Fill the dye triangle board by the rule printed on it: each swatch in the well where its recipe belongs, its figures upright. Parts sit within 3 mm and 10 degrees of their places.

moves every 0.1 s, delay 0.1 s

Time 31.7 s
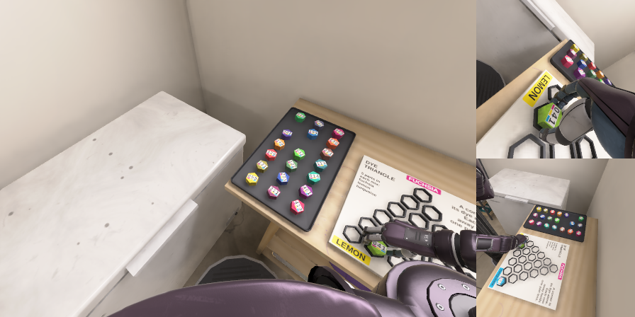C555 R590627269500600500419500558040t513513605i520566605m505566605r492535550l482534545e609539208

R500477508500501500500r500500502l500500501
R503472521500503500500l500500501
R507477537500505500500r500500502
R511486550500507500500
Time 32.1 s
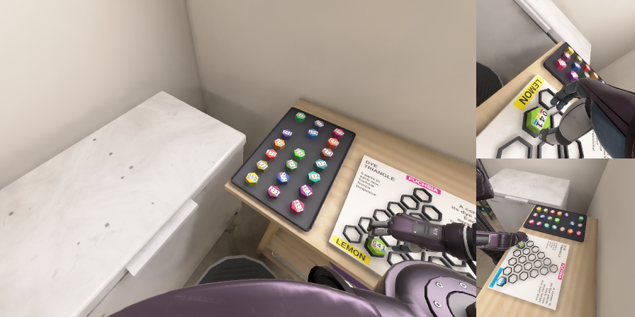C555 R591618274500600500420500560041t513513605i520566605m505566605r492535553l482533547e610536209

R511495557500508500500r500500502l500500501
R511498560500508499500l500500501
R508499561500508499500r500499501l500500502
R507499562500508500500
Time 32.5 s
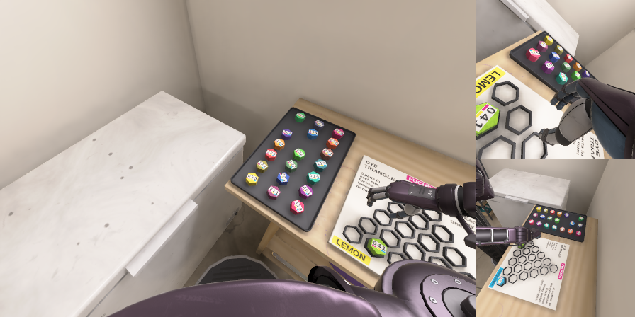C555 R595615295500600500427500568041t513513605i520566605m505566605r492535555l482533549e615541226

R504500561501508500500
R502500560501508499500
R499500561501509499500
R496500561501509499500
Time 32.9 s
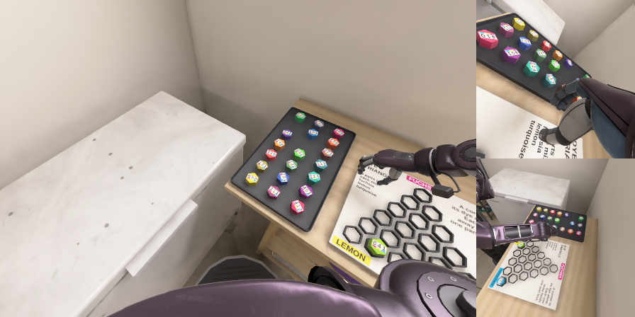C555 R597615319499600500435500576041t513513605i520566605m505566605r492534555l482533550e617549244

R493500561501509499500
R490500560500508499500
R487500560500508499500
R485500560501508499500
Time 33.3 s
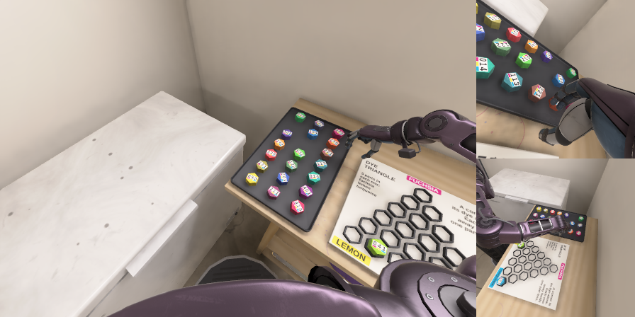C555 R594615343499600499444500583041t513513605i520566605m505566605r492534555l482533550e613559263

R483499559501509499500
R481500557501509499500
R480502555501508499500
R480506553501507499500
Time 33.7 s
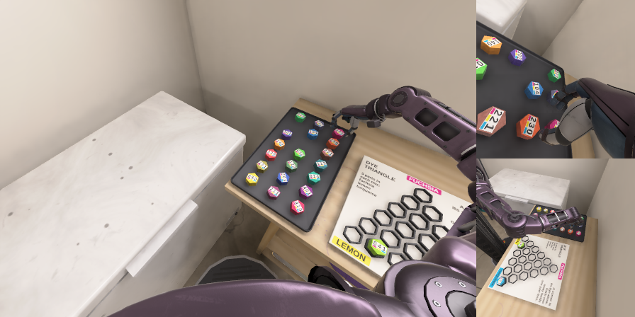C555 R589616363499600499452500588041t513513605i520566605m505566605r492534555l482533550e605564278

R483510543501506499500
R488515528501505498500
R494513514
R498507505
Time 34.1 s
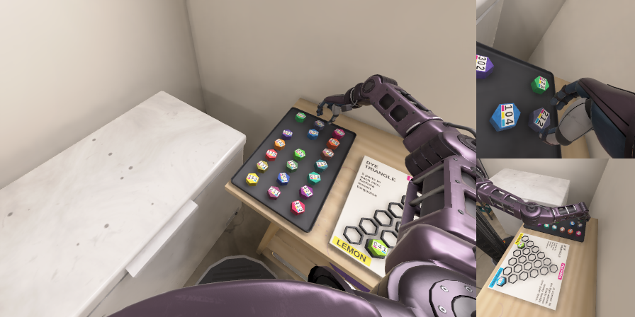C555 R582620381499600499461500592041t513513605i520566605m505566605r492534555l482533550e590568295

hold
hold
hold
hold
hold
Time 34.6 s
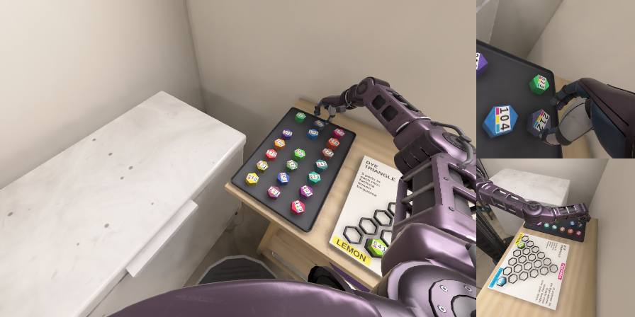C555 R582622382500600500461500592041t513513605i520566605m505566605r492534555l482533550e590569296

R499498498
R499498497
Re503496499
hold
R500498499
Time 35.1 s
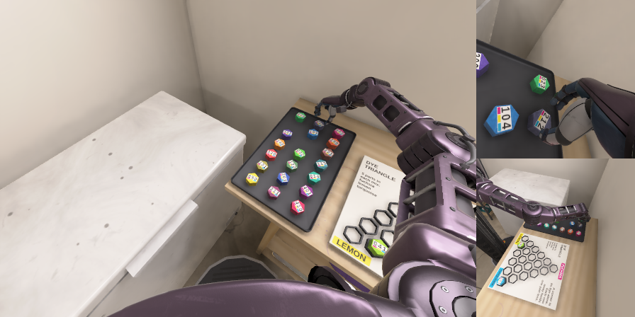C555 R582621381500600500461500592041t513513605i520566605m505566605r492534555l482533550e590568295

hold
R499499499
R499504499500501500500
R499510499500502500500
R499515499
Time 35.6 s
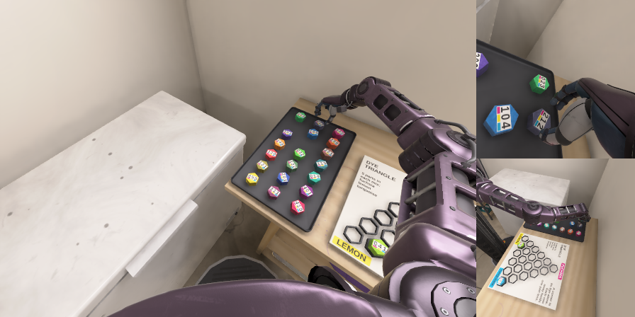C555 R582622381500600500461500592041t513513605i520566605m505566605r492534555l482533550e590568295

R499516499
R499513499
R499508499
R499504499
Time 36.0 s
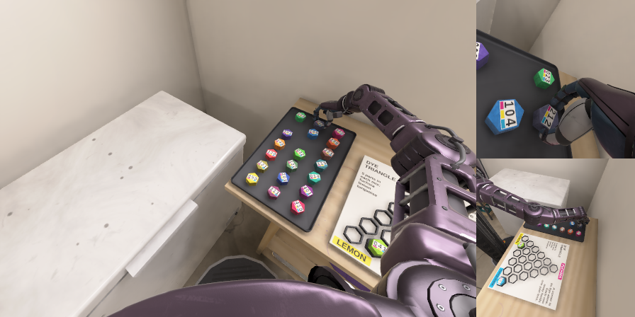C555 R582628381500600500462500593041t513513605i520566605m505566605r492534555l482533550e588571296

R499501499
hold
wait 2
Rt500511500i500489500m500490500
Rt500504500i500498500m500499500
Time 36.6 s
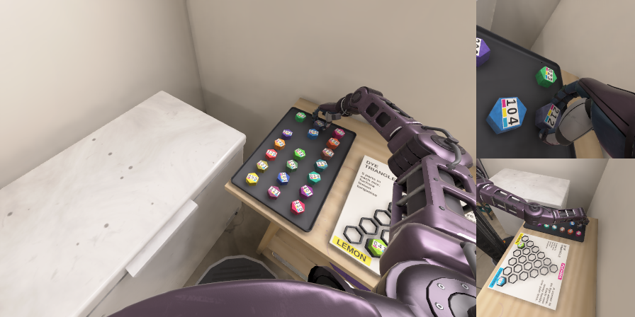C555 R582629381500600500462500593040t513513605i520566605m505566605r492534555l482533550e588571296

Rt500503500i500497500m500498500
Rt500504499i500498499m500499499
Rt501509498i500493499m500495499r500500499l501500499
Rt501514497i499491498m500493498r500500497l501500498
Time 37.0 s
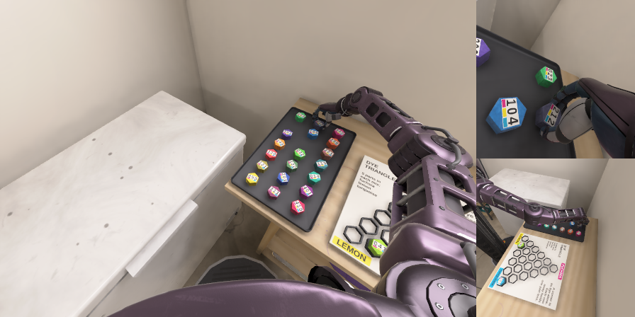C555 R582629381500600500462500593033t513516605i520562605m505562605r492534555l482533550e588571296

R499495499t501514497
R499486499t501514497l501500498
R502477494m500494499r500500498l500500498
R509470486500498500500r500500498
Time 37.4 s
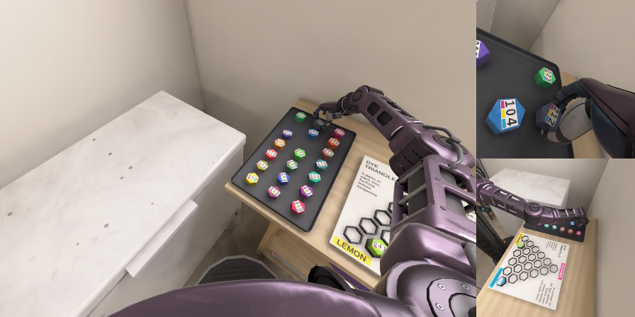C555 R582626381500600500462500593031t513517604i520561605m505561605r492534552l483533548e590569295

R518471475500496500500r500500498l500500498
R527479464500494500500
R532489456500493500500r500500498l500501498
R534496452500492500500
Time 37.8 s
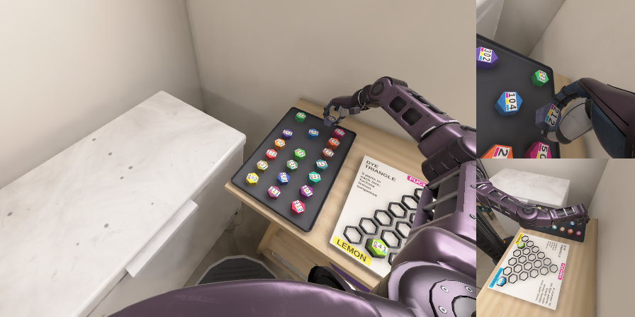C555 R591616371501600500457500590031t513517604i520561605m505561605r492533550l482533545e602565283

R533498450500492500500
R532499450499492501500r499501499l500501499
R531499449499492501500
R529500448500492500500
